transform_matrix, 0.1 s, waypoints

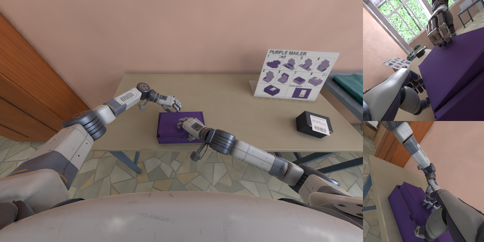R 425 -15 883, 29 26 -92, 70 61 38, 52, tips 15 14 124, 21 82 125, 4 81 125, -13 77 122, -27 79 110. L 598 40 829, -6 -42 -91, 13 90 -42, 20, tips 14 -29 124, 21 -65 126, 4 -64 125, -12 -65 121, -28 -67 109. Base. Head 0 54. Camera 123 0 1402, 58 0 -81, 0 -100 0
right matrix: -0.660 0.695 0.286 0.425 0.752 0.608 0.256 -0.015 0.004 0.384 -0.923 0.883; gripper: 0.052; thumb: 0.015 0.014 0.124; index: 0.021 0.082 0.125; middle: 0.004 0.081 0.125; ring: -0.013 0.077 0.122; little: -0.027 0.079 0.110
left matrix: -0.990 0.131 -0.060 0.598 0.144 0.896 -0.419 0.040 -0.001 -0.424 -0.906 0.829; gripper: 0.020; thumb: 0.014 -0.029 0.124; index: 0.021 -0.065 0.126; middle: 0.004 -0.064 0.125; ring: -0.012 -0.065 0.121; little: -0.028 -0.067 0.109
base: 0.000 0.000 0.000
head: 0.000 0.948

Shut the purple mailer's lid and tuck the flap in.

right matrix: -0.660 0.710 0.245 0.422 0.751 0.623 0.216 -0.015 0.000 0.327 -0.945 0.869; gripper: 0.053; thumb: 0.015 0.012 0.124; index: 0.021 0.081 0.125; ring: -0.013 0.082 0.121; little: -0.027 0.083 0.109
left matrix: -0.989 0.132 -0.059 0.599 0.145 0.896 -0.419 0.040 -0.002 -0.423 -0.906 0.830; gripper: 0.021; thumb: 0.015 -0.029 0.124; index: 0.021 -0.065 0.125; ring: -0.012 -0.064 0.121
base: 0.000 0.000 -0.001
head: -0.003 0.947
